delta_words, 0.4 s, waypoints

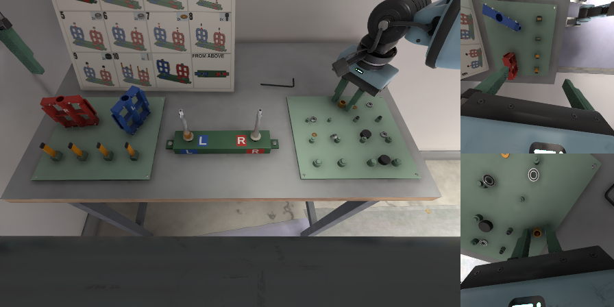R 287 420 394, -1 100 0, -64 -1 77, 30. L -331 240 243, -1 100 -1, -17 -1 -99, 110. Base. Head 0 60. Camera 438, 0 87 50, 100 0 0

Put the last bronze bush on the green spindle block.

R up 2 close 30 E500500
